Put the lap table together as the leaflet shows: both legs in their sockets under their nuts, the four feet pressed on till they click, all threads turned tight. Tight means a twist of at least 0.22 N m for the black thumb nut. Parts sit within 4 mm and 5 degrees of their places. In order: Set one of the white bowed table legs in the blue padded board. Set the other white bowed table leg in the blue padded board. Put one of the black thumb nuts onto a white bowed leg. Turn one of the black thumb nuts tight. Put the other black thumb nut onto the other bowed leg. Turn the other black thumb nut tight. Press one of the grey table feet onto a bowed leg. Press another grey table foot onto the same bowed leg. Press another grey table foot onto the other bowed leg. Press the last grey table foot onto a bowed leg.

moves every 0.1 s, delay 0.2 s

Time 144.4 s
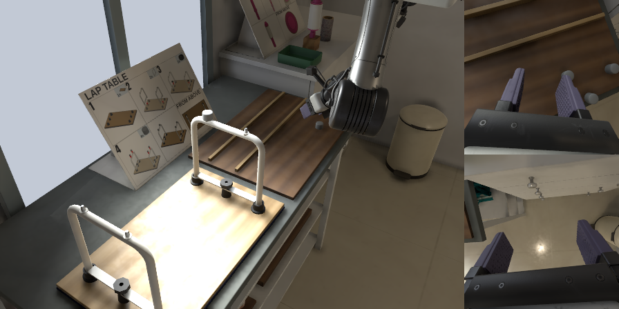C537 R637643631462591519544500590094e730580599 L566670529472575559591500542048e563607426

L517511512498509499500
hold
hold
hold
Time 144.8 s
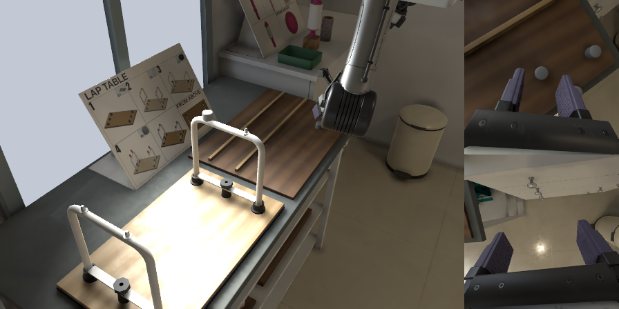C537 R637643631462591519544500590094e730580599 L574675536482577561596500528048e561612433

hold
hold
L499505505
L499512510
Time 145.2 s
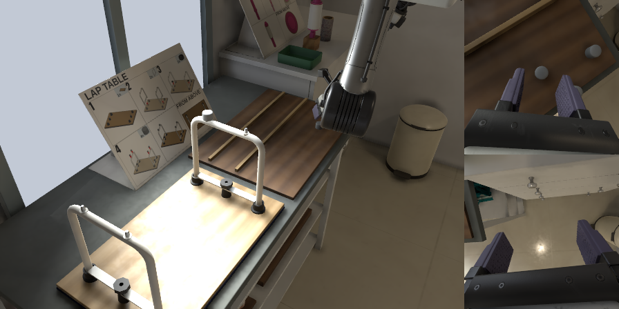C537 R637643631462591519544500590094e730580599 L574674535482578561596500528048e561612433

L499520516
L499525517
L498525513
L499520506
